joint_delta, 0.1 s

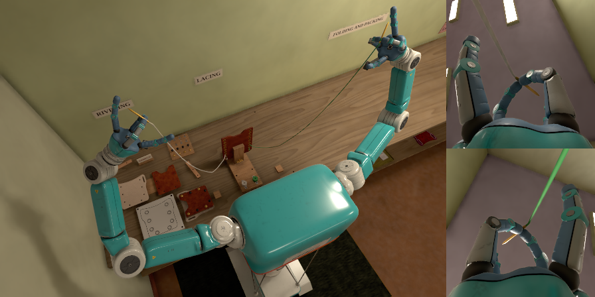R joints 65 83 14 94 -11 37 101, 234 -348 842, 2 78 62, -89 -28 37, 0, tips 0 -5 111, 80 0 120, 0 7 112, -83 0 119. L joints 101 109 -52 92 45 51 61, 244 360 843, 0 -79 62, 88 -30 -38, 0, tips 0 6 111, 80 0 120, 0 -6 111, -79 0 120. Torso joints 520. Base. Camera -244 330 1379, 51 -17 -84, -40 -92 -5

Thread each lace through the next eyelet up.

R598519432458504456520501t500504497i500500500m500493495r496500497 L618468447459483435539501t500497498m500505496r499500500 B500500500
